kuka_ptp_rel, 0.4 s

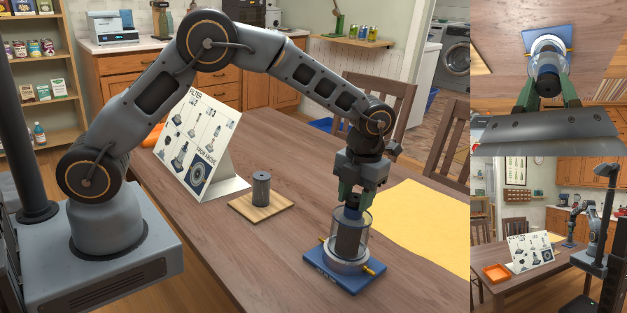R joints 27 37 85 0 58 143, 527 -237 943, 1 0 -100, 17 -99 0, 39. Torso joints 483. Base. Camera -29 -635 1358, 48 76 -45, 85 -53 0

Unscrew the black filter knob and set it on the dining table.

PTP_REL {A1 -0.16, A2 0.00, A3 -0.17, A4 -0.34, A5 -0.01, A6 -33.75}
GRIP(28.9)
SET_base({forward -0.3, left 0.0, turn_left -0.04})
